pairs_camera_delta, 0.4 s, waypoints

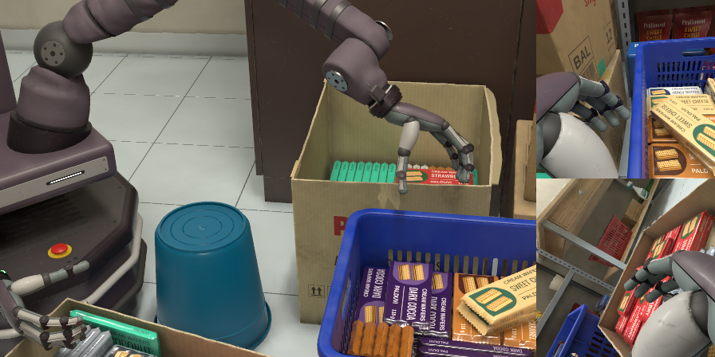R -306 187 1325, 99 -16 1, 10 59 -80, 114, tips 15 -24 137, 21 109 141, 4 109 141, -13 110 136, -28 111 118. L 289 4 1429, 18 98 2, -98 18 -7, 94, tips 15 13 140, 21 -96 141, 4 -96 141, -13 -97 135, -27 -100 121. Camera 1198, -5 -86 -51

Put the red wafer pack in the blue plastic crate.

R: position x=+0 y=+0 z=+0 | L: position x=+29 y=-61 z=+155 rotation rx=-6.4 ry=-23.8 rz=-9.9 thumb thumb_x=+0 thumb_y=+1 thumb_z=+0 index index_x=+0 index_y=+0 index_z=+0 middle middle_x=+0 middle_y=+0 middle_z=+0 little little_x=+0 little_y=+0 little_z=+0
